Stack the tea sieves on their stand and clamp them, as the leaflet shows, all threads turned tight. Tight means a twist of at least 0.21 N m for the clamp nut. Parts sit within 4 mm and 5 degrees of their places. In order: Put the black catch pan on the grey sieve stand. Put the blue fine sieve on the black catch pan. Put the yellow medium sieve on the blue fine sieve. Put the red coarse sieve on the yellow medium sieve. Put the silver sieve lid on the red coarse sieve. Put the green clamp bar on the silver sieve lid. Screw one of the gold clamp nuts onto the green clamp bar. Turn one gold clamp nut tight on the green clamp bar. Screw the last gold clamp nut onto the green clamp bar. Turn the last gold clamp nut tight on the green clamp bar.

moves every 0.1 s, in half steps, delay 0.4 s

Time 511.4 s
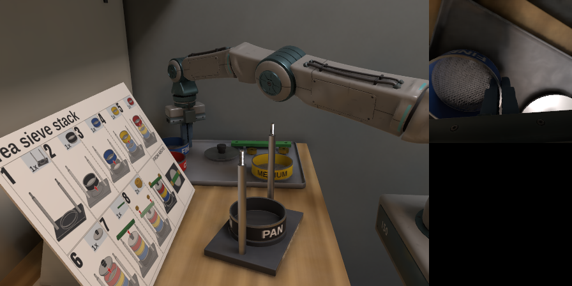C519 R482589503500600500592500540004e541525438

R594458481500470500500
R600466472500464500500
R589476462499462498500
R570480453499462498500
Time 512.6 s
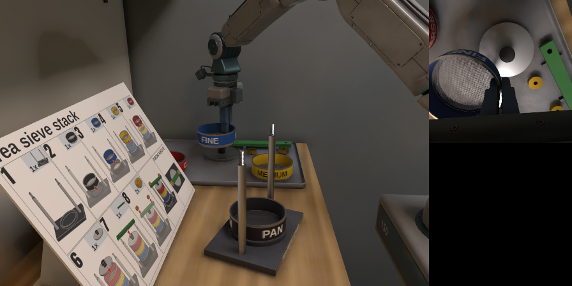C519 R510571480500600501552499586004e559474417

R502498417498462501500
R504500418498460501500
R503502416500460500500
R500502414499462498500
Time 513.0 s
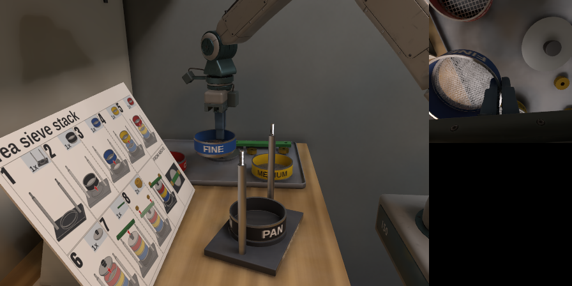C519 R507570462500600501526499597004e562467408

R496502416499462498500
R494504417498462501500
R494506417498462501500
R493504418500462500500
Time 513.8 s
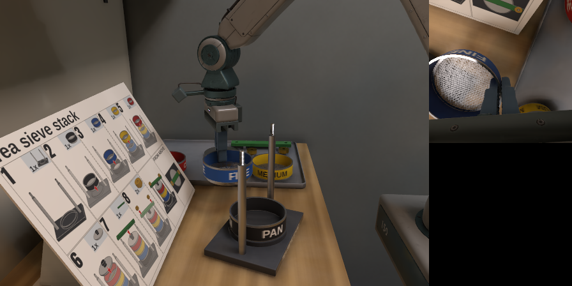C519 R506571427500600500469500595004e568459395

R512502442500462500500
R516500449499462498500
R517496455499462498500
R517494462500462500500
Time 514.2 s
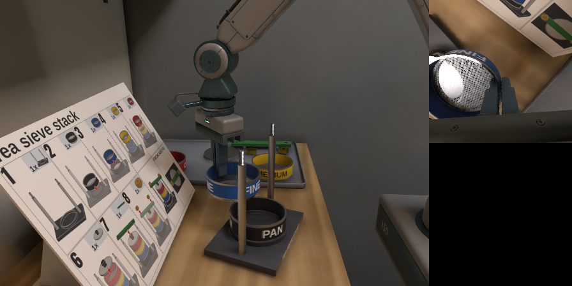C519 R506572412500600500444500583004e570457391

R515496470498464501500
R512496477497468499500
R506496487499476498500
R503496493500486500500
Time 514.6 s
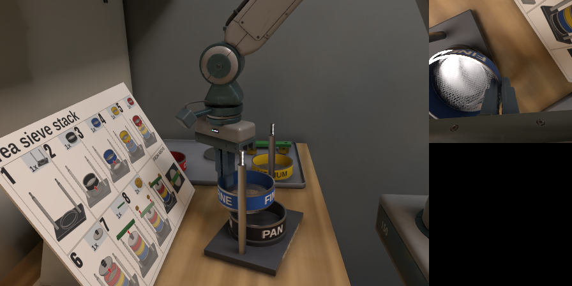C519 R509572401500600500423500564004e573455388

R501498497500494500500
hold
hold
R500510500
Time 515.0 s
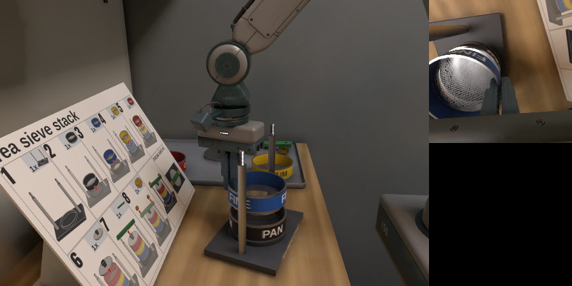C519 R511572397500600500411500547004e575454388

R502520499
R502524499
R500518500
R500514500
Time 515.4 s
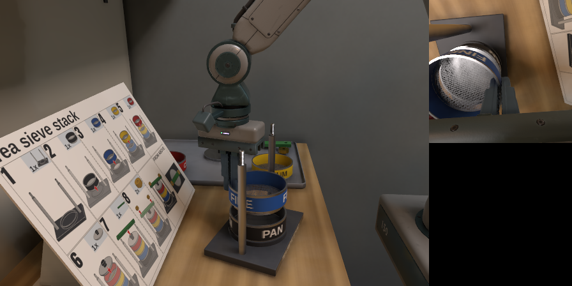C519 R511572397500600500411500545004e575455388

R500512500
R502510499
R500508500
R500504500
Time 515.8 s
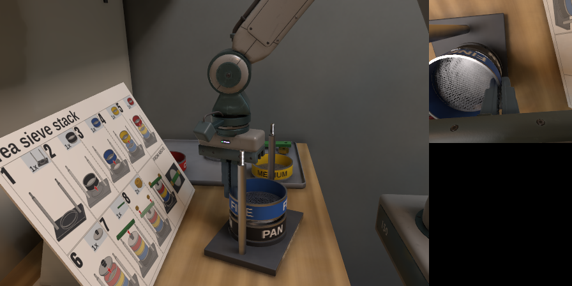C519 R511576397500600500411500545004e572456389

hold
hold
R500502500500500500525
hold
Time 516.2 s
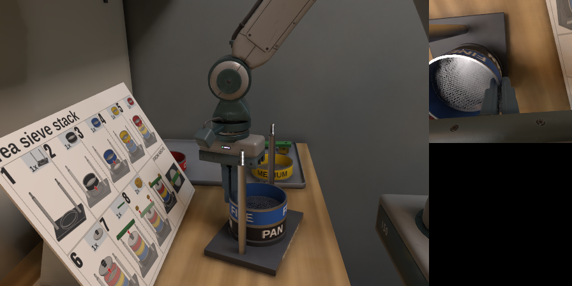C519 R511578397500600500411500545004e571456389

hold
hold
hold
hold
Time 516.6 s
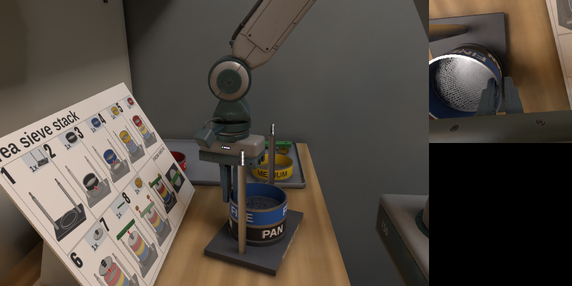C519 R511578397500600500411500545029e571456389

R501478502
R501454506
R503436521
R505432539500502500500
R509440558
R516456570500500500500
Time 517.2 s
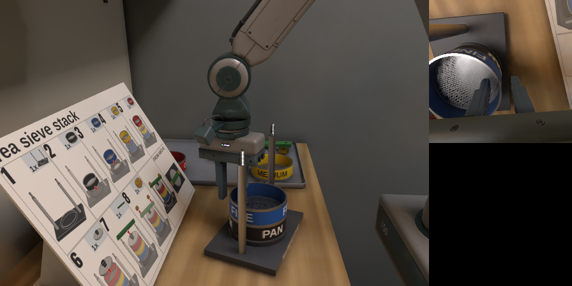C519 R511574397500600500411500545029e574455388

R520476576
R522494580500498500500
R525504588
R527512596
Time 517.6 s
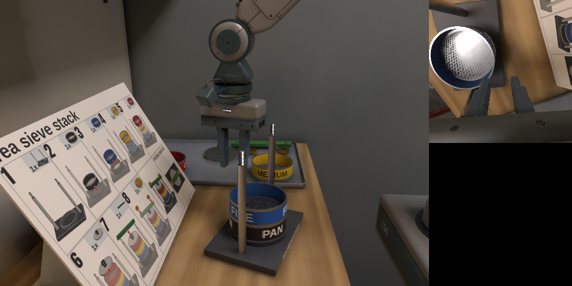C519 R513562408500600500411500546029e582452388

R528520600
R526528601
R527534598
R527536596
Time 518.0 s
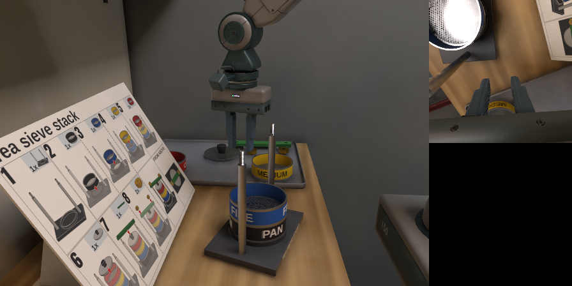C519 R519562426500600500411500545029e582453393

R525536588
R521534581
R517528562
R512520544e487514522
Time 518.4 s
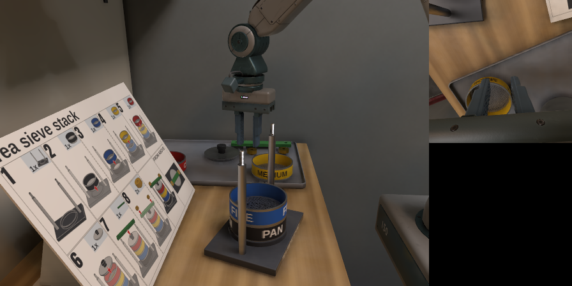C519 R524568446500600499411500545029e579457404

R507512526
R504506514
hold
R501500502
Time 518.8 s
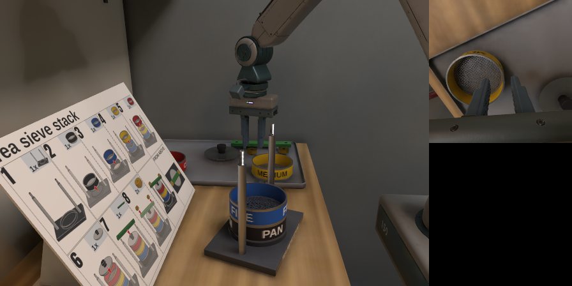C519 R528574460500600499411500545029e577461412

hold
hold
R497520499
R496540498
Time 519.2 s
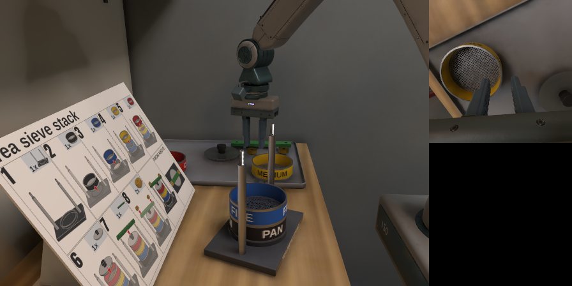C519 R528575462500600500411500545029e576462413

R497552499
R500548500
R500542500
R500534500
R500520500
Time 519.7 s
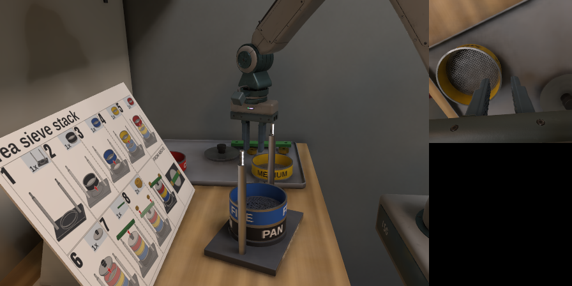C519 R528580462500600500411500545029e573465416

hold
hold
R500500500500498500472
hold
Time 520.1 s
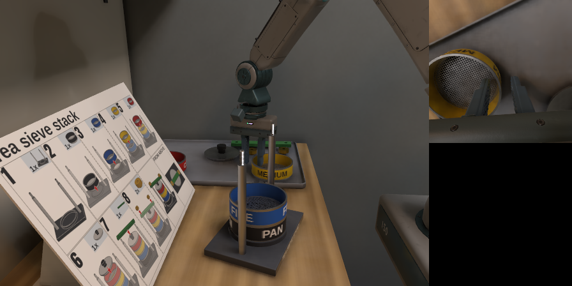C519 R528589462500600500411500545029e571468419

hold
hold
hold
hold
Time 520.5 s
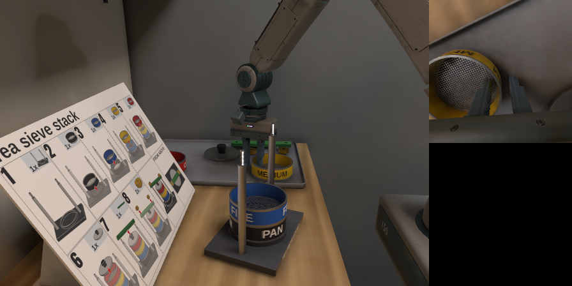C519 R528589462500600500410500544004e571468419

R498476497
R494454490
R480442475
R467448457
R451454438
R443460425
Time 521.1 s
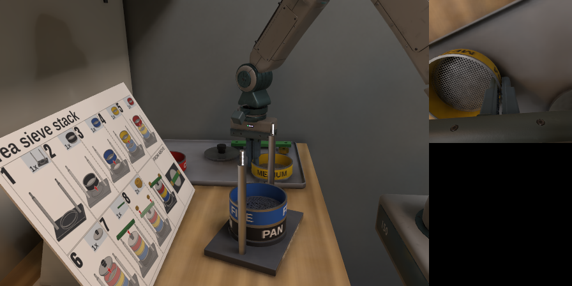C519 R528586462500600500410500544004e572465417

R439462418500502500500
R442462416
R446462414
R448466410
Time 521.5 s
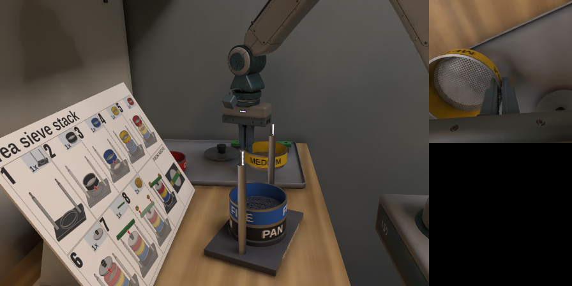C519 R520576452500600500410500544004e572461408

R455470406
R463472403
R480478400
R496486397500502500500
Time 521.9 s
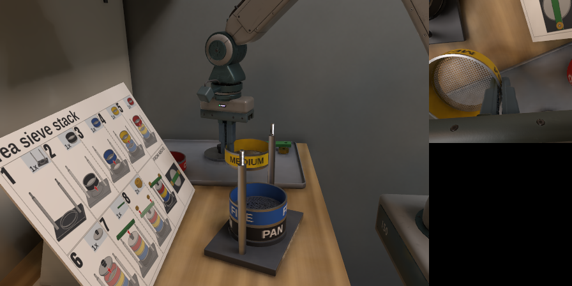C519 R508568434500600500411500545004e571459399

R519494404
R538500419
R544504445
R538504466
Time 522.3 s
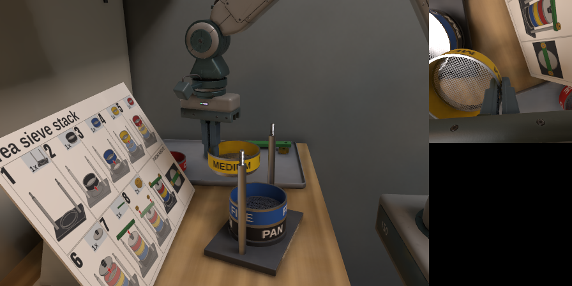C519 R501563413500600500411499545004e572456390

R525502483499498498500
R514502492
hold
R502500499
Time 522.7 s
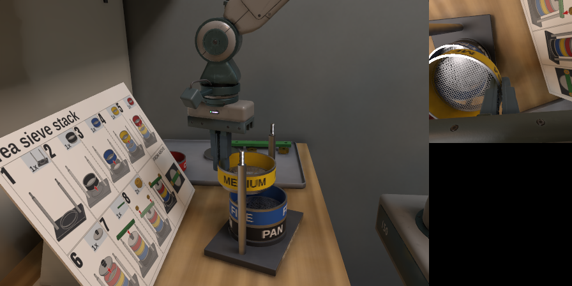C519 R508563398499600501411499546004e579453384

hold
hold
R501508502
R502518503
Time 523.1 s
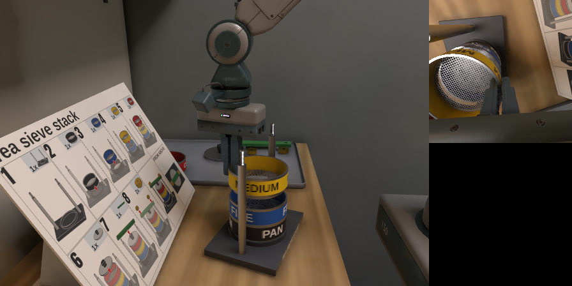C519 R511564396500600500411500545004e580452384

R501522502
R498518501
R500514500
R500512500
R500510500
R500506500
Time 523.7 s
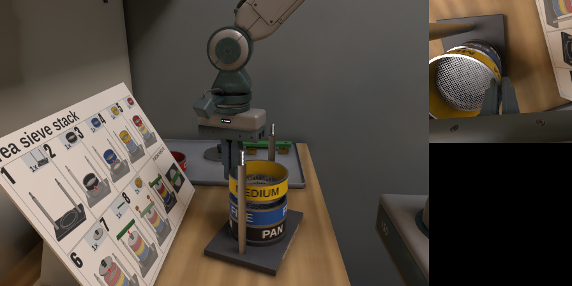C519 R511567397500600500411500545004e578453385

hold
hold
R500500500500500500524
hold
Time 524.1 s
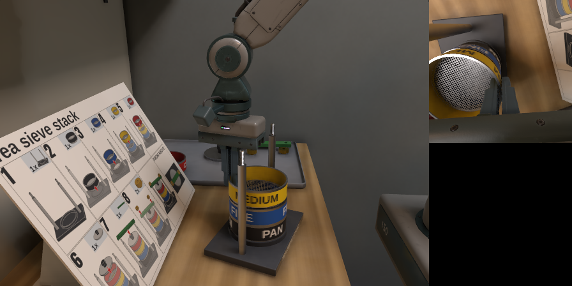C519 R511570397500600500411500545004e576454385

hold
hold
hold
hold
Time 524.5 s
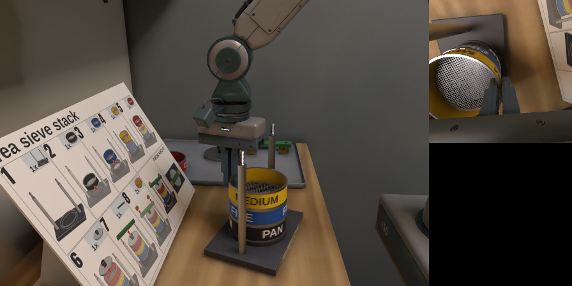C519 R511570397500600500411500545028e576454385

R499476503
R497452507500496500500
R490448518500492500500
R481462535500486500500
R471486560499478498500
R468502582499474498500
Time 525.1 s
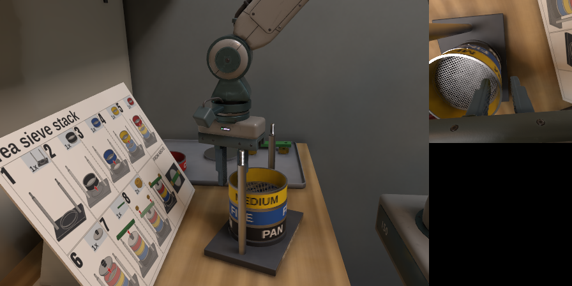C519 R511567397500600501411500545028e579453385

R464512599500472500500
R460514604501472502500
R455514604500472500500
R451514604500470500500
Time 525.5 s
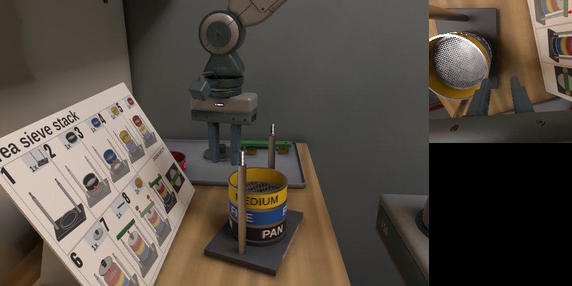C519 R506560406500600500406500534028e576454389

R448514604501470502500
R447514602501472502500
R444516597501472502500
R436520592500470500500
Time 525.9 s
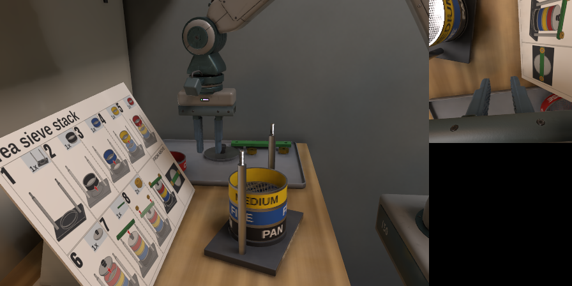C519 R498563428501600500401501514028e566462401

R424524579500468500500
R413530564501468502500
R408532546501470502500
R413530527501474502500
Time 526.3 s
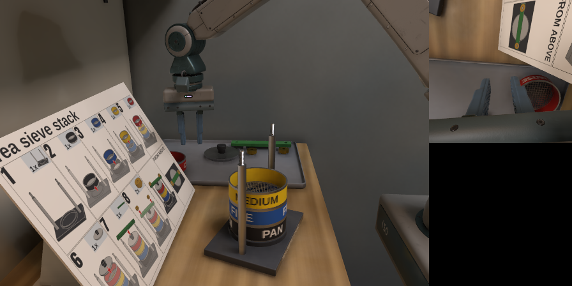C519 R486566449500600500400500492028e556475415

R427524507501480502500
R448518494501484502500
R468508489501490502500
R483504491
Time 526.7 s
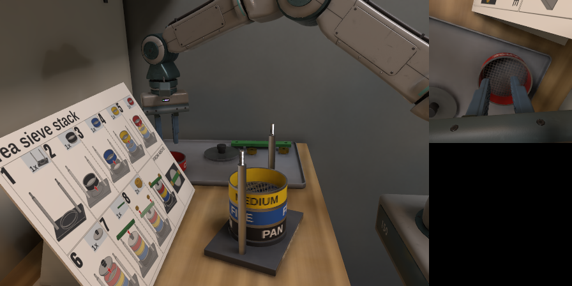C519 R469572462501600499405500470028e542496423

R494500494500498500500
hold
R500500500
hold
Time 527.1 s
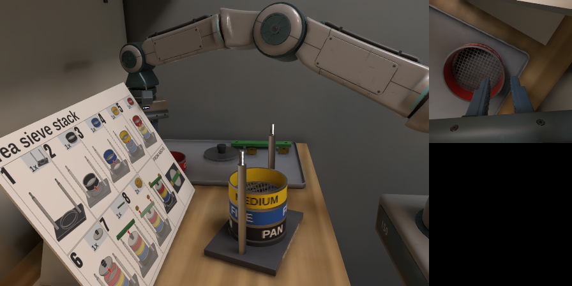C519 R459575461500600500408500461028e536505423

R500502500
R500518500
R500538500
R503548501
R503546501
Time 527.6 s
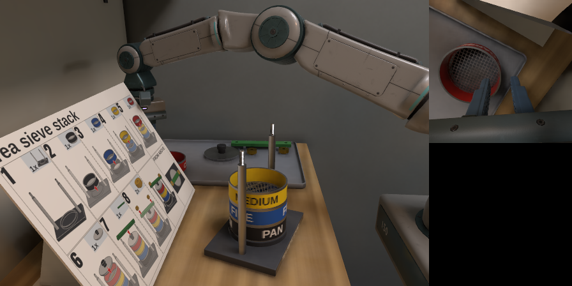C519 R458575461500600500408500460028e536505423

R502540499
R498534501
R500520500
hold
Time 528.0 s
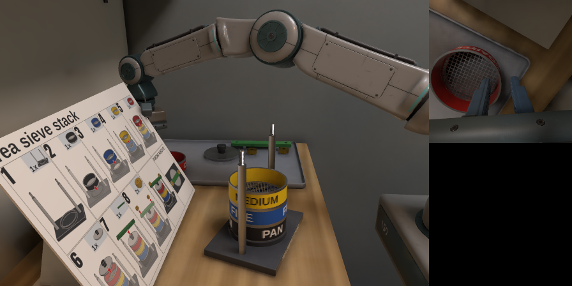C519 R459584461500600499408500460028e536507424

hold
R500500500500500500472
hold
hold
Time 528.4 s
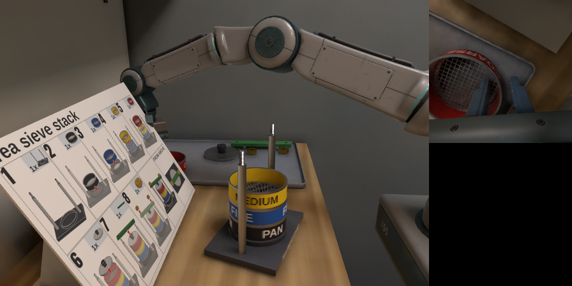C519 R458589461500600500408500460028e535509424

hold
hold
hold
R504476502500502500500
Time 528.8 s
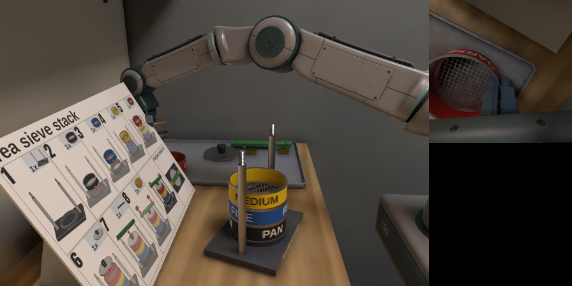C519 R458589461500600500408500460003e535509424

R512450504500504500500
R535432507501512502500
R558430507500522500500
R579434495500530500500
R586440476499532498500
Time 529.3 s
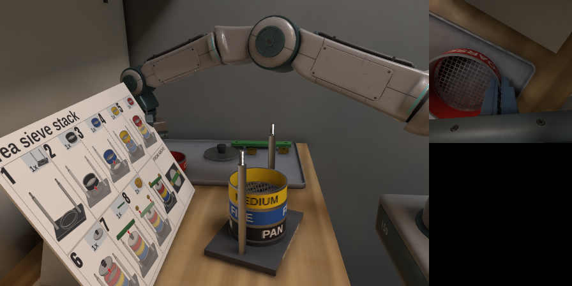C519 R459586461500600500408500461003e536506424

R583446452501530497500
R571450432501526497500
R559458416499526498500
R550464405499528498500
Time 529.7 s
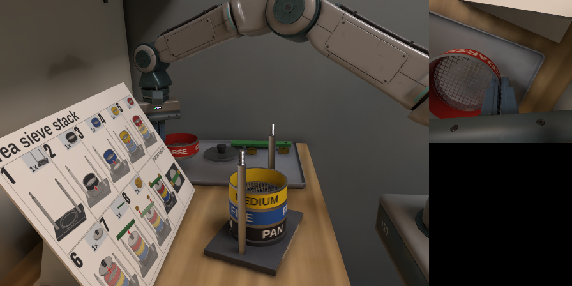C519 R472572461499600500403499477003e549486421

R540472396499530498500
R533476392499530498500
R531480393499528498500
R535482395500528500500
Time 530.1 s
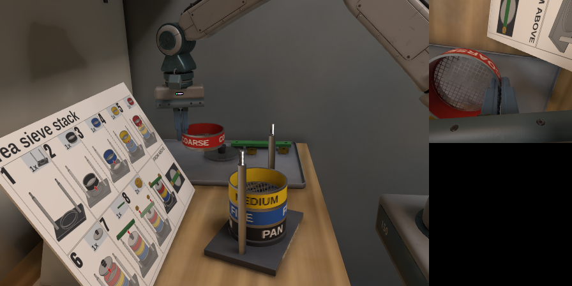C519 R486563446499600500400499497003e560469410

R539484395500528500500
R543486397499528498500
R549490407499526498500
R550494421499524498500
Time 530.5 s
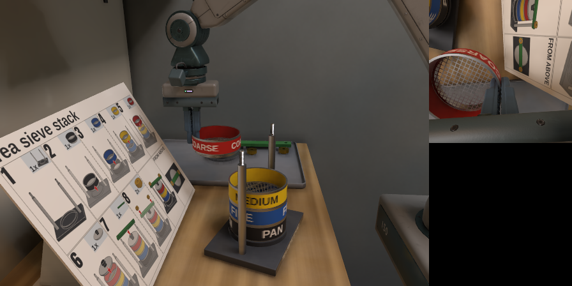C519 R493558424500600500402500518003e568459396

R549494445499518498500
R540496466499512498500
R528498485
R516498492500502500500
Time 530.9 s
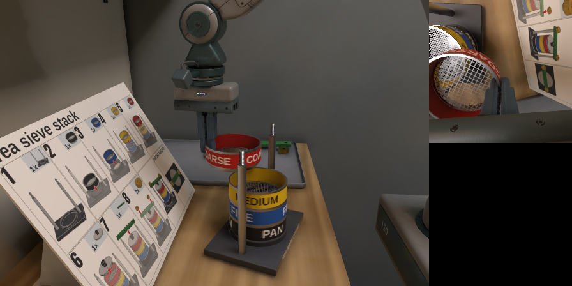C519 R503556404500600501407499538003e578453386

R506498499500502500500
hold
hold
R500500500
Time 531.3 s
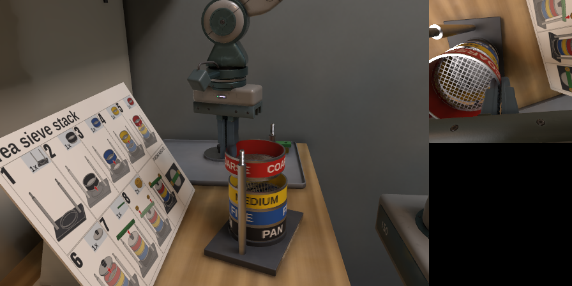C519 R511556397500600500411500545003e584451383

R500502500
R500510500
R501518502
R501520502
R501516502
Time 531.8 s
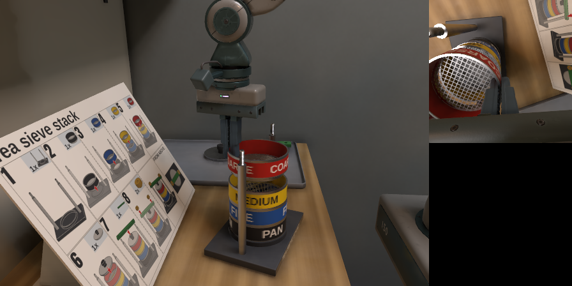C519 R511556397500600500411500546003e584451383

R500514500
R500512500
R500510500
R502506499
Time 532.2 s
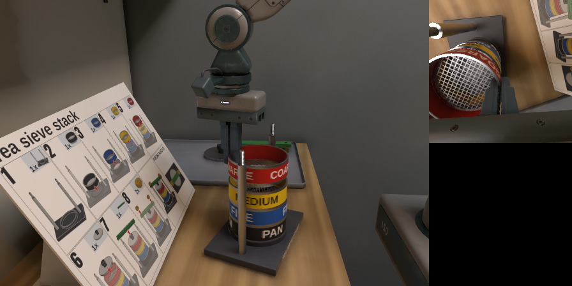C519 R511559397500600500411500545003e582451384

R502504499
hold
hold
R500500500500500500526
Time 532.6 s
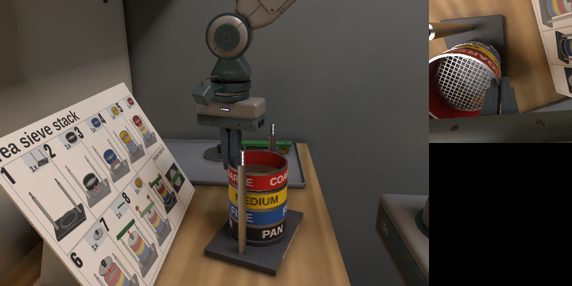C519 R511562397500600500411500545003e581452384

hold
hold
hold
hold
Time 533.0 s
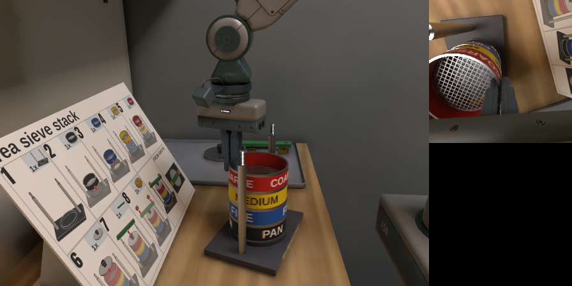C519 R511562397500600500411500545019e581452384

hold
R500476504500502500500
R503454510500506500500
R508450525500514500500
R508466544500524500500
R504484568500532500500
